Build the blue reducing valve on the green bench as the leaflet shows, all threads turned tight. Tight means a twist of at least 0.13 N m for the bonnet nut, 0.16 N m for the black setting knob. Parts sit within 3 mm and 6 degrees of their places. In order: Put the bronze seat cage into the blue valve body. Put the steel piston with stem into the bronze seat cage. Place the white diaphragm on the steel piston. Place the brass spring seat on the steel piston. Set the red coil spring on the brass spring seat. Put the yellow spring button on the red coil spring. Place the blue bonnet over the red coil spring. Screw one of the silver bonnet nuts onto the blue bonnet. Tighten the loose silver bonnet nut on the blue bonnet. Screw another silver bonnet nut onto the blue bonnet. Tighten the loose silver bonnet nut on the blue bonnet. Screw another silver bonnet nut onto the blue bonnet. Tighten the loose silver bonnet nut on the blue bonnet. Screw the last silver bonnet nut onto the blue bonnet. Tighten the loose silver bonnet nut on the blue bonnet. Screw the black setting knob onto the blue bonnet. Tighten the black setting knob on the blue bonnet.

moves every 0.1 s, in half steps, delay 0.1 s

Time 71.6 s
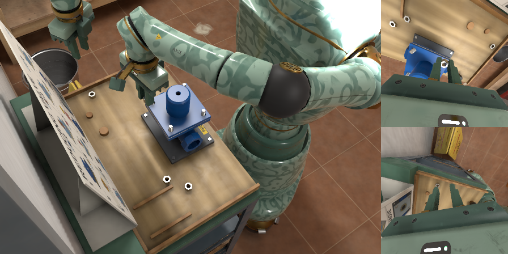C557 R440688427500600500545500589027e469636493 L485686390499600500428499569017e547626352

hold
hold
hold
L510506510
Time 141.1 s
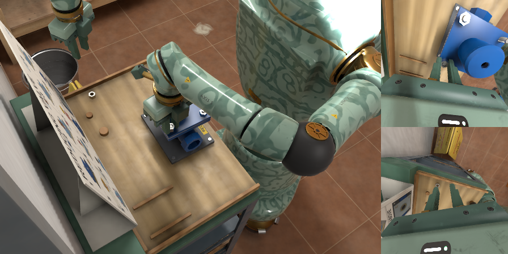C557 R440688427500600500545500589027e469637493 L500693374500600500593500537017e557641329

L500502498500614500500
L498502498500614502500
L498502498500614502500
L498502498500614500500
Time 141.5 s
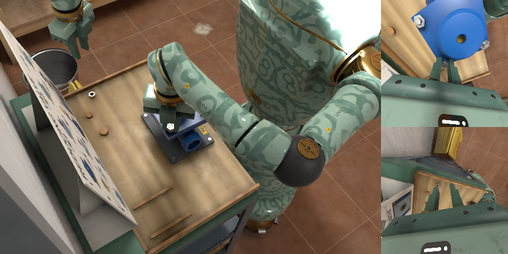C557 R441688427500600500545500589027e469637493 L500693374500600500593500464017e556650329

L498504498500616500500
L496504498500614502500
L496504498500612502500
L496504498500614500500e496530504
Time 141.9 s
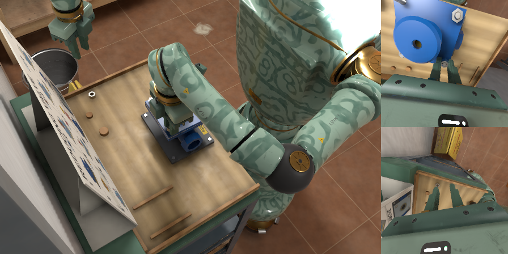C557 R441688427500600500545500589027e469637493 L500693374500600500533500405017e554659329

L496504498500614500500e500512502
L496504498502614500500e500508500
L496504500502614500500e500506500
L496504500500608500500e498508502
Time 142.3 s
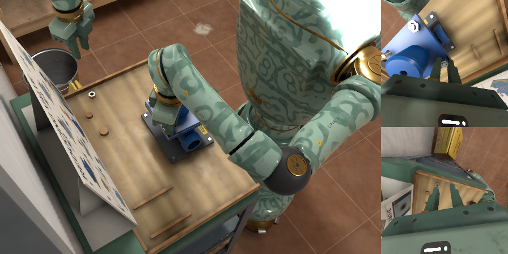C557 R441688427500600500545500589027e469637493 L500693373500600501441500420017e554660330

L496502500500566502500
L496502500500522502500
hold
hold
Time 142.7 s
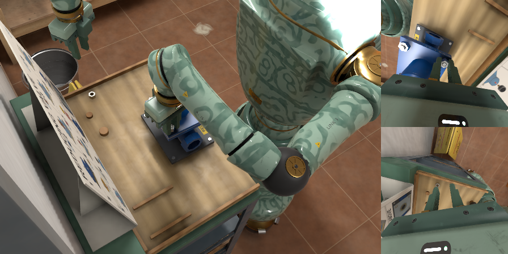C557 R441688427500600500545500589027e469637493 L500693373500600500426500432017e554661330

L496502502500500500511
hold
hold
hold
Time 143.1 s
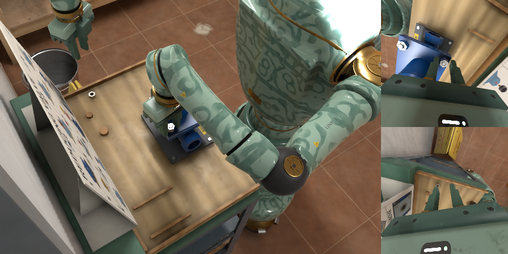C557 R440689427500600500545500589027e469637493 L499693374500600501426501432028e553661330

L502498500500474502500
L502496500500428502500
L502494500500396500500
L502494500500388500500
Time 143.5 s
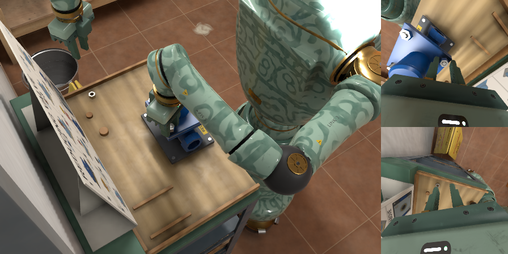C557 R440688427500600500545500589027e469637493 L499693374500600500465500406028e555655329

L500496500500386500500
L500498500500386500500
L502500500500386500500
L502498500500386500500
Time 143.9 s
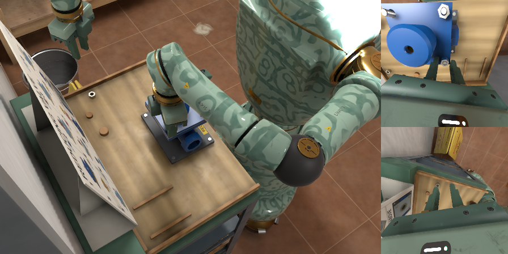C557 R440688427500600500545500589027e469637493 L499693373500600500559500419028e557645329

L502498500500388500500
L502498502500388500500
L502498502500388500500
L502498502500388500500
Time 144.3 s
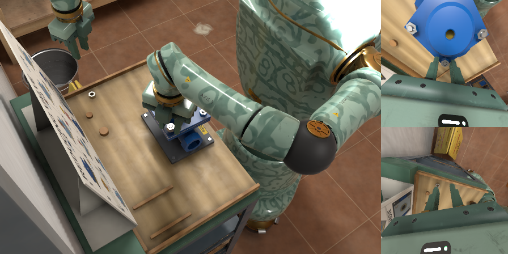C557 R440688427500600500545500589027e469637493 L499693373500600500598500482028e559635330

L502498502500388500500
L500498500500386500500
L500498500500386500500
L502498500500388500500
